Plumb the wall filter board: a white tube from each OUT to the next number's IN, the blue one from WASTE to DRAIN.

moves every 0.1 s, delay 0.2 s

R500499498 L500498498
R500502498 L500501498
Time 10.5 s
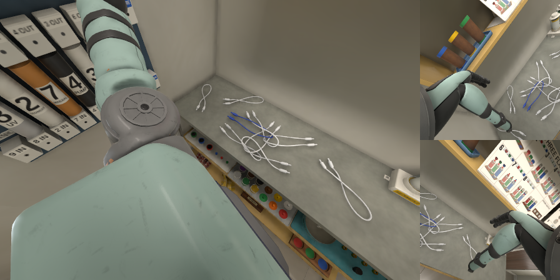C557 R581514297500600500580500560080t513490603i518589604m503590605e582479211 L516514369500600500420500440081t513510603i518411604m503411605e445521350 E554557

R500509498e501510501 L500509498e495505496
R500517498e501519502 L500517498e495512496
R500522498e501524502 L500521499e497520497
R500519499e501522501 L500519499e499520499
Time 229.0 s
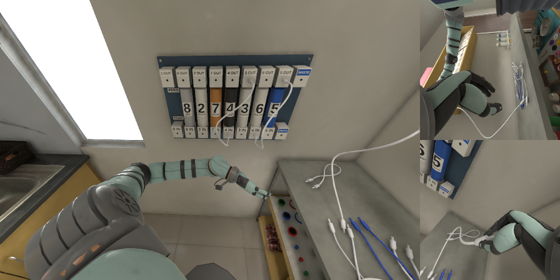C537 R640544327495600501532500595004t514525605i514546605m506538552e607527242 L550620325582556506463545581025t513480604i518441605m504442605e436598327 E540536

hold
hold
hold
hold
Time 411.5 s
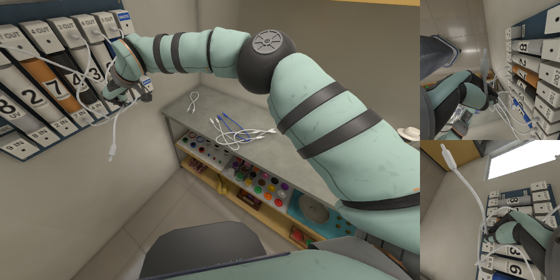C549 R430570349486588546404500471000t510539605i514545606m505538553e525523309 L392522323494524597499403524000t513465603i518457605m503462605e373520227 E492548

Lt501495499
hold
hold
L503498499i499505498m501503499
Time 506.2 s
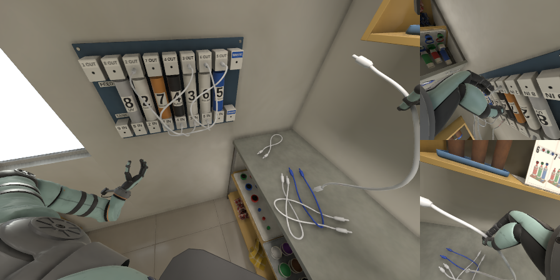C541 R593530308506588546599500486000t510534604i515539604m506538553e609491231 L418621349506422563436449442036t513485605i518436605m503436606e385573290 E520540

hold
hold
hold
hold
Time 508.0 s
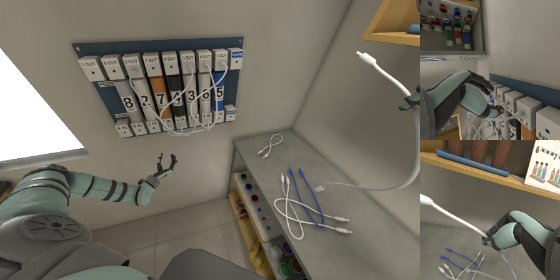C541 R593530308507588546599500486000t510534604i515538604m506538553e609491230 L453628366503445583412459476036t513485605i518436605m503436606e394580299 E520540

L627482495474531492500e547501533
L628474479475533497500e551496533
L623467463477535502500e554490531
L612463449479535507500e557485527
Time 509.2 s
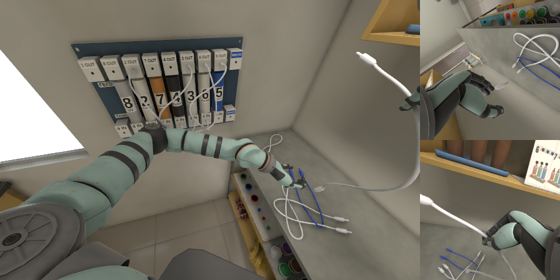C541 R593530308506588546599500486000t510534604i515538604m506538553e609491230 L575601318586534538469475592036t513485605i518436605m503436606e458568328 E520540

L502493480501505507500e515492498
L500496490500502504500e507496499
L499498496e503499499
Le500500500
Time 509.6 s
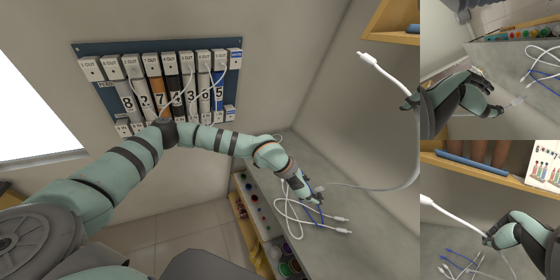C541 R593530308506588546599500486000t510534604i515538604m506538553e609491230 L578598305584546530483470594036t513485605i518436605m503436606e468563328 E520540

hold
hold
L499498499
hold
L497498499
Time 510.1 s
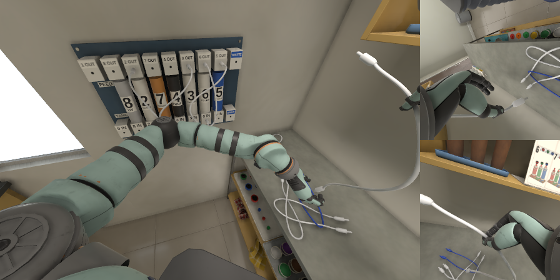C541 R593530308506588547599500486000t510534604i515538604m506538553e609491230 L578598305583547529484470594036t513485605i518436605m503436606e469562327 E520540

hold
hold
hold
L511506503501501500500t500494500i500505500m500506500
L524514508
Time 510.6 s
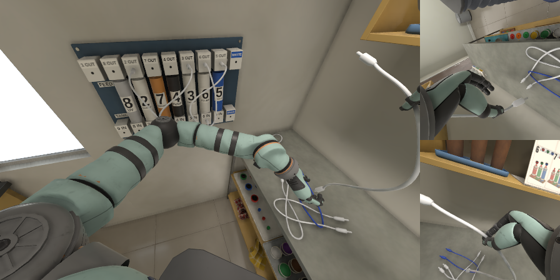C541 R593530308506588547599500486000t510534604i515538604m506538553e609491230 L578598305583547529484470594036t513485605i518436605m503436606e468562328 E520540

L526514508t500498500i500502500m500502500
L521511506t501488497i500507498m500504498
L513507504t500499500i500502500m500501500
L506502502m500501500
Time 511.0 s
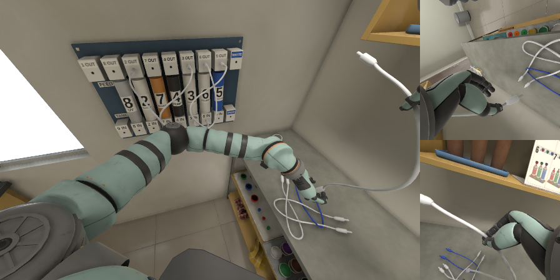C541 R593530308506588546599500486000t510534604i515538604m506538553e609491230 L586603308584547528485470594027t513481605i518440605m503441606e476566324 E520540

L502500501i500498501
L500499500
hold
hold
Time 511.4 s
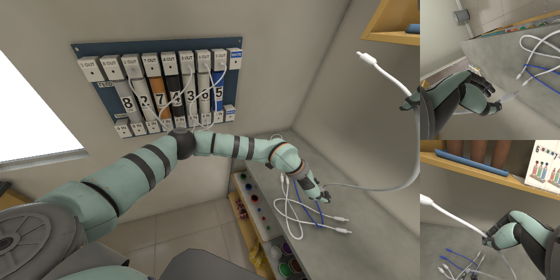C541 R593530308506588547599500486000t510534604i515538604m506538553e608491230 L590605309584547529485470594024t513479605i518442605m503442605e480568322 E520540

L503501500500499499500
L507503501
L508503501500500499500
L507503501500500498500
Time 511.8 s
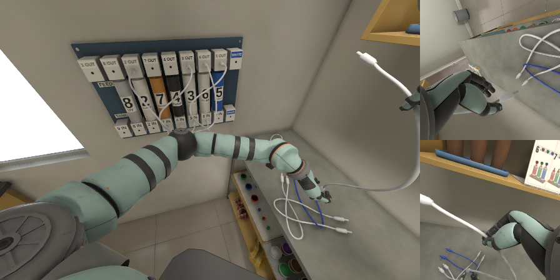C541 R593530308506588546599500486000t510534604i515538604m506538553e609491230 L591606310584546529484470594025t513479605i518442605m503442605e481568322 E520540

L503501501
hold
hold
Lt500496500i500503500m500503500
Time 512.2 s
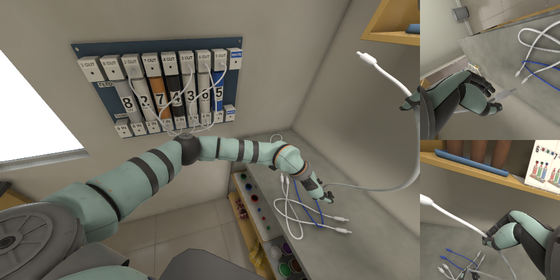C541 R593530308506588547599500486000t510534604i515538604m506538553e608491230 L595608311584545529483470594025t513479605i518442605m503442605e483571320 E520540

Lt500493500i500505500m500505500
Li500505500m500505500
Lt500494500i500506500m500505500
Lt500494500i500506500m500505500
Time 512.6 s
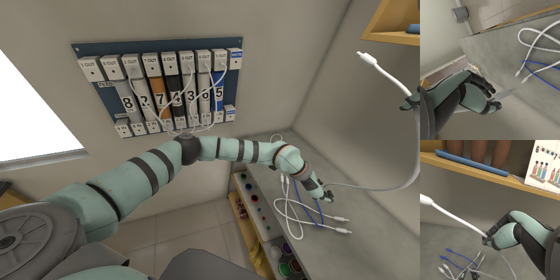C541 R593530308506588547599500486000t510534604i515538604m506538553e609491230 L595607311584545529483470594017t513475605i518445605m503445605e483571320 E520540

Lt500495500i500506500m500505500
Lt500494500i500506500m500506500
Lt500499500i500501500m500506500
Lt500499499m500506500
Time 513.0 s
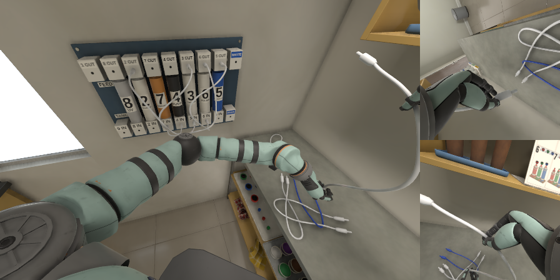C541 R593530308506588547599500486000t510534604i515538604m506538553e609491230 L595607311584545529483470594006t513470605i518451606m503451606e483571320 E520540

Lm500506500
Lm500506499
Lt500493498i499505498m500502498
Lt501489497i499507498m501502498
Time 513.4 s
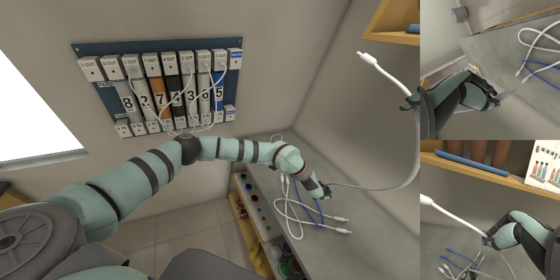C541 R593530308506588547599500486000t510534604i515538604m506538553e609491230 L595607311584545529483470594004t513471605i518451606m503457606e483571320 E520540

hold
hold
R489496495500508504500 L483488506495506504500
R479494490499516509500 L467477512490511508500m500503498
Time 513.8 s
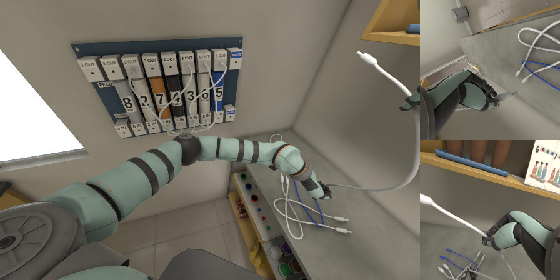C541 R593530308506588547599500486000t510534604i515538604m506538553e609491230 L595607311584545529483470594002t512469605i517453606m504457606e483571320 E520540

R475493490498519511500 L460473515488513509500
R475493490498519511500 L460473515487514510500
R476493489498519511500 L465475513489512509500
R478493488498519512500 L470477510492510507500
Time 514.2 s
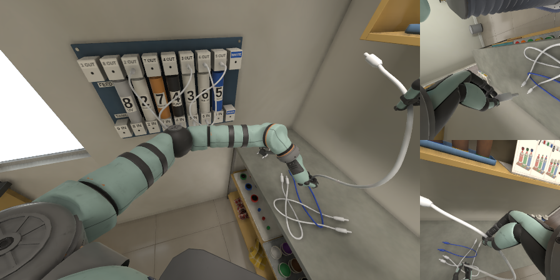C541 R585528304505590544592513463000t510535604i515538604m506538553e604488233 L581599315581557509501483599002t512469605i517453606m504456606e477567324 E520540

R480494489498519511500 L471478510496508507500
R480495489498518511500 L469477511498507508500
R478496490498518511500 L466475511501507508500
R477497491498518511500 L464474512504506508500
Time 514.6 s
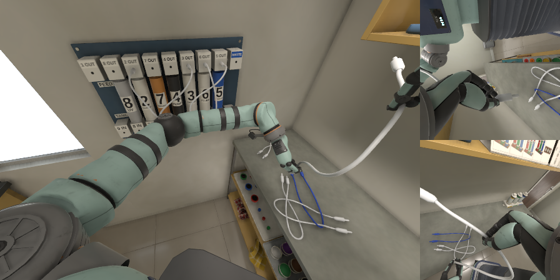C541 R576526299502592540574526438000t510535604i515538604m506538553e599486237 L568590320574566492516494599002t512469605i517453606m504456606e472559327 E520540

R477498492498518511500 L462473513506506508500
R477499492498518511500e499504511 L461471513509505508500
R476501492498518511500 L459470513512504507500
R476502493498518511500 L457469513514504507500
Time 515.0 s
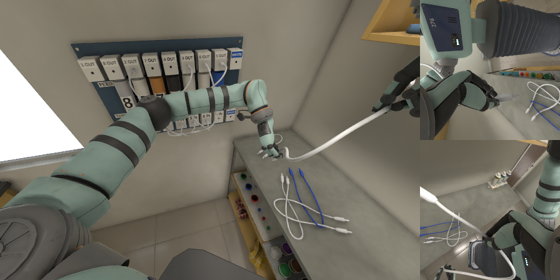C541 R566526296497593537549534420000t510535604i515538604m506538553e598487241 L552579326566575491526489596002t512469605i517453606m504456606e464547329 E520540

R475504494498519511500 L457468513516503508500
R474506494498519512500 L458469514518502507500
R473507495498519512500 L460470513518502506500
R473508495498520512500 L463472512517502506500
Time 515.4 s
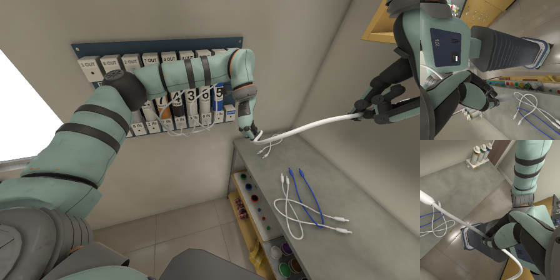C541 R555527293492593536517537409000t509535604i515538604m506538553e600491247 L533566333557582506532471590002t512469605i517453606m504456606e452532329 E520540

R472510496498520512500 L464473511516502506500
R471511497498520513500 L464473511517502506500
R471512497499520513500 L464473511517502506500
R471512497498520513500 L463474511517501506500
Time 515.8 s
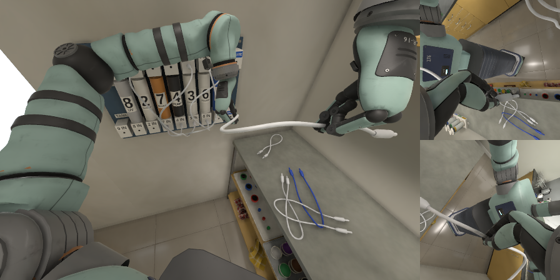C541 R543532291487592536483534408000t509535604i515538604m506538553e604499254 L517555339551582526537451579002t512469605i517453606m504456606e439519324 E520540

R471513497498520512500 L463474511517501506500
R471514498499519512500 L463474512517501506500
R471513498499519512500 L464474511517501506500
R471513498499519512500 L464473511517502506500
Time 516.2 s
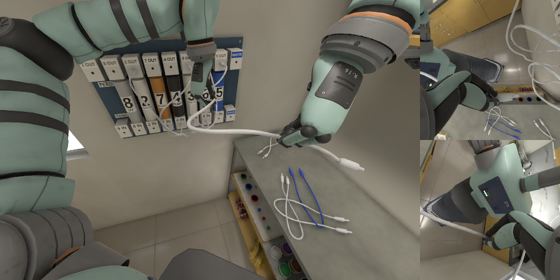C541 R530538291482591538450525417000t509535604i515538604m506538553e606505258 L501544345546576545544436563002t512469605i517453606m504456606e428510317 E520540

R471514498499519512500 L464473511517502506500
R472514498499519512500 L464475511516501506500
R475512498499517511500 L468477510515501505500
R479510498499514510500 L473480509513501504500
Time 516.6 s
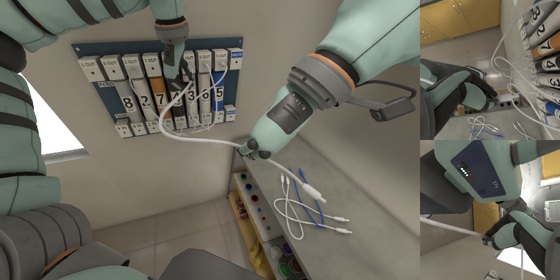C541 R517544291479588542424512436000t509535604i515538604m506538553e607509260 L485532351542566562551426544002t512469605i517453606m504456606e418505308 E520540

R485506498500510507500 L481486506509500503500
R492503498501506504500 L490491503506500502500
R497501499 L496495500
R500500499500501501500 L499497499
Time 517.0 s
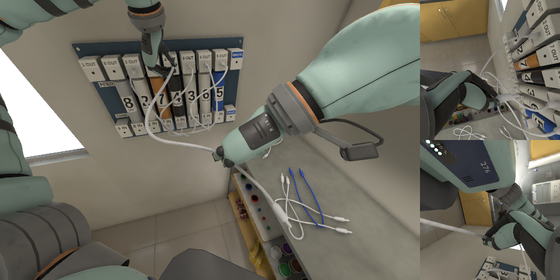C541 R508548290476586544413501451000t509535604i515538604m506538553e607509261 L474525356539557572555423531002t512469605i517453606m504456606e411504302 E520540

hold
hold
hold
hold
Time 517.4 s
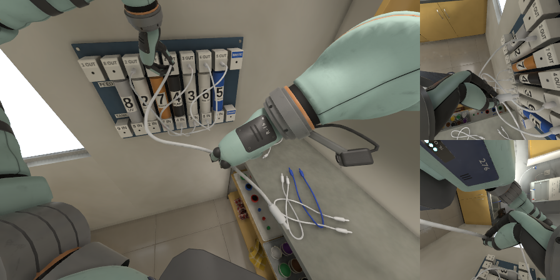C541 R508548290476586545412500453000t509535604i515538604m506538553e606509261 L473525356539556573556423530002t512469605i517453606m504456606e409504302 E520540

hold
hold
L502498498
hold
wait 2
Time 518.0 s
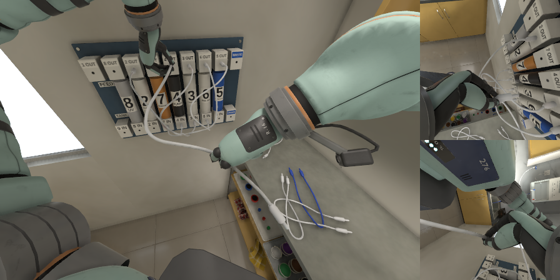C541 R508548290476586545412500453000t509535604i515538604m506538553e606509261 L474524356539556573556423530002t512469605i517453606m504456606e410504302 E520540

E501498
E501489
E500477
E500474
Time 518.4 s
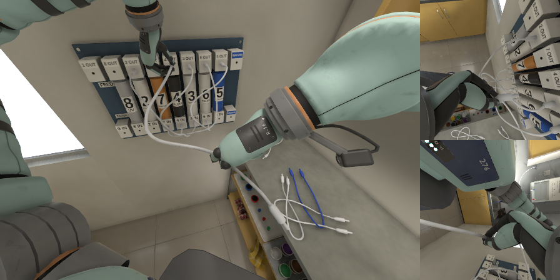C541 R508549290476586545412500453000t509535604i515538604m506538553e606509261 L474525356539556573556423530002t512469605i517453606m504456606e410504302 E520540

hold
hold
hold
hold
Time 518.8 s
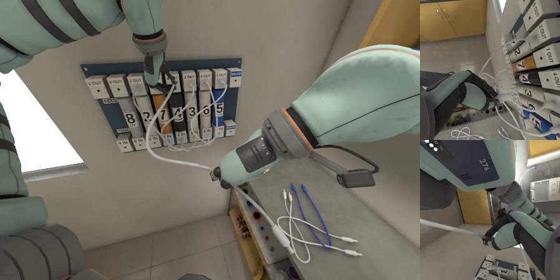C536 R508551289476586545412500453000t509535604i515538604m506538553e606511260 L474527355539556573556423530002t512469605i517453606m504456606e410506301 E520534

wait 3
R498501509 L496507514500498500500
R495504519 L492516530500496500500
R494505524 L491520537500495500500
R494505525 L491519537499495500500
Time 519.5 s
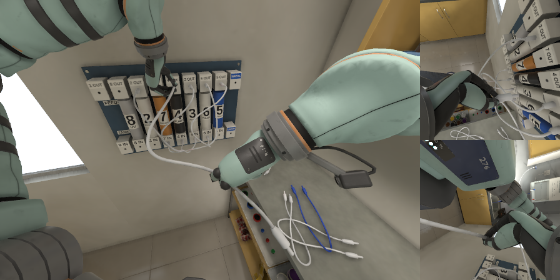C535 R507551291476586545412500453000t509535604i515538604m506538553e606511262 L473528358538556573555423531002t512469605i517453606m504456606e410507302 E520534

R494505523 L491514531500496500500
R495505521 L493508524
R496504518 L495503517501499500500
R496502515 L496499513
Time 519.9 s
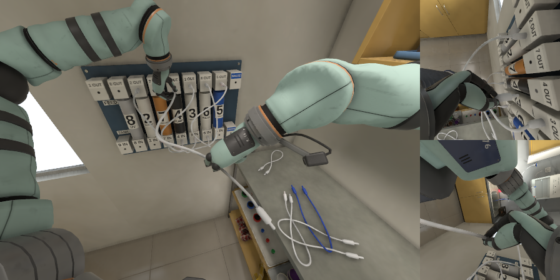C535 R504554302476586544412500453000t509535604i515538604m506538553e601515267 L469537373533557575553423535002t512469605i517453606m504456606e413511306 E520534

R498501510 L498498508
R499501505 L500498504500500500500
R500499502 L500498501
R501499500
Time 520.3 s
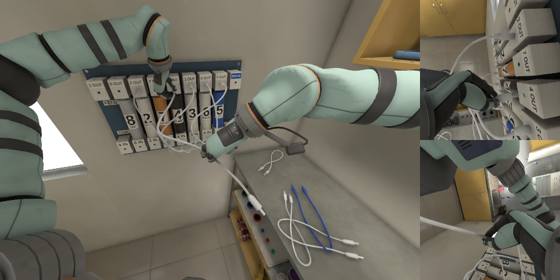C535 R503556310476586544412500453000t509535604i515538604m506538553e598517271 L467538381533557575553423535002t512469605i517453606m504456606e415512309 E520534

hold
L501498498
hold
hold
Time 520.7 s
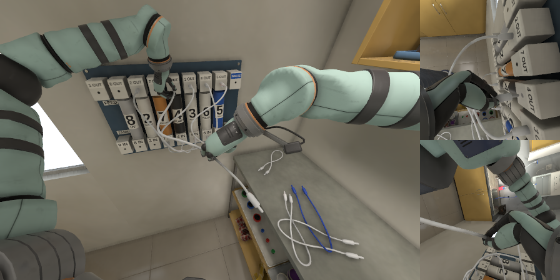C535 R502556311476586545412500453000t509535604i515538604m506538553e597518272 L467538381533557575553423536002t512469605i517453606m504456606e415512309 E520534

L501497500
L501496501
L501497502
L500498503
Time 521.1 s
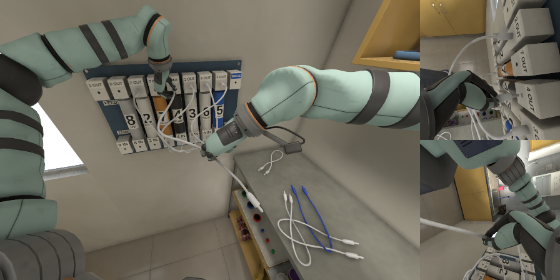C535 R502556311476586545412500453000t509535604i515538604m506538553e597518272 L467538382533557575553423536002t512469605i517453606m504456606e415512309 E520534

L500498502
L500498502
L499498502
L499498501
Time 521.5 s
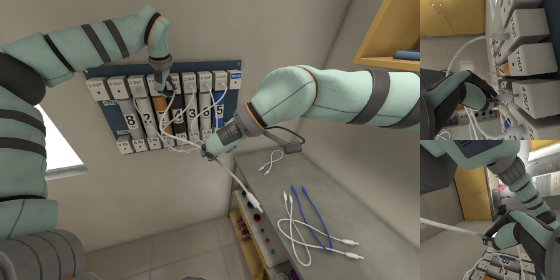C535 R502556311476586545412500453000t509535604i515538604m506538553e597518272 L467537383533557575553423536002t512469605i517453606m504456606e416512310 E520534

L500498501500500500500
hold
hold
hold
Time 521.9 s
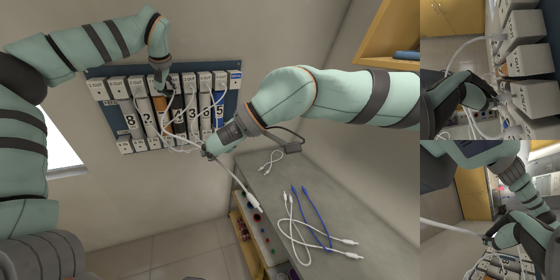C535 R502556311476586545412500453000t509535604i515538604m506538553e597518272 L466537385533557575553423535001t512469605i517453606m504456606e417513310 E520534

L499499505
L498500509501499500500
L497501511
L497502511
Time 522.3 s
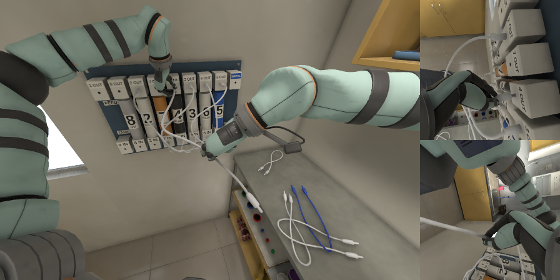C535 R502556311476586545412500453000t509535604i515538604m506538553e597518272 L466537386533557575553423536001t512469605i517453606m504456606e417513311 E520534

L497502513
L496503515
L496504516
L497504515
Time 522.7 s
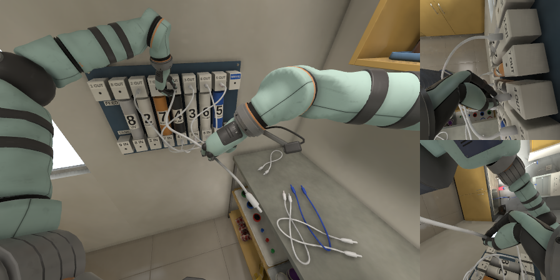C535 R502556312476586545412500453000t508535604i515538604m506538553e597518274 L465537390533557576553423535001t511468604i517452606m504457605e418513314 E520534

L498504515
R499500506 L499504514
L499504514
L499503515
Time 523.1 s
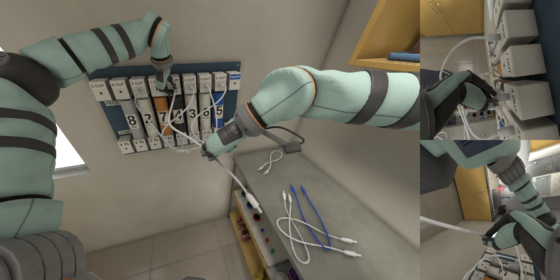C535 R502556312476586545412500453000t508535604i515538604m506538553e597518275 L465537392533557576553423535001t510468604i517452606m503456605e419514316 E520534

hold
hold
hold
R500510513502500501500 L499501508
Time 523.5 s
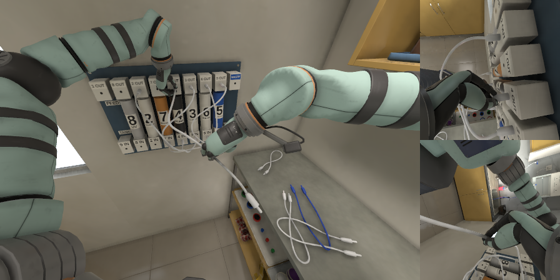C535 R502556312476586545412500453000t508535604i515538604m506538553e597518275 L465537392533557576553423535001t510467604i517451606m503456605e420514316 E520534

R501519520504500502500 L500499502
R501521521504500502500 L501499500
R501520517505500503500 L501498498
R501520514505500503500 Lt502498499i500503498m500500499
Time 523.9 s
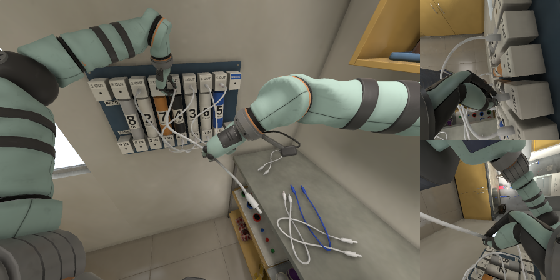C535 R503560315475584548412500453000t508535604i515538604m506538553e598521275 L465537390532557576553423536002t511467604i517451606m503455605e419513313 E520534

R502519513505500503500 Lt502506500i500496499m500493500
R502519514506500503500 Lt502511500i500491499m500488499
R502520514505500502500 Lt501512501i500491500m500488500
R502520513505500502500 Lt500508500m500492500
